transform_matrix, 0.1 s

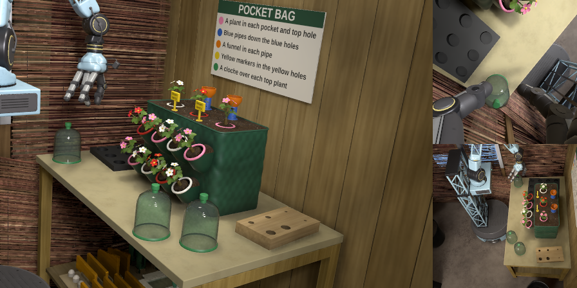R 474 80 265, -4 -9 -99, -88 -46 8, 42, tips 0 -33 176, 30 124 157, 0 31 178, -30 122 159. Camera -540 -1615 682, 68 68 -27, 72 -68 11
matrix: 0.469 -0.882 -0.043 0.474 -0.881 -0.464 -0.092 0.080 0.061 0.081 -0.995 0.265; gripper: 0.042; thumb: 0.000 -0.033 0.176; index: 0.030 0.124 0.157; middle: 0.000 0.031 0.178; ring: -0.030 0.122 0.159

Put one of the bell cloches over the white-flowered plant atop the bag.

matrix: 0.551 -0.834 -0.023 0.453 -0.834 -0.550 -0.040 0.129 0.021 0.041 -0.999 0.237; thumb: 0.000 -0.034 0.176; index: 0.030 0.123 0.158; ring: -0.030 0.125 0.156
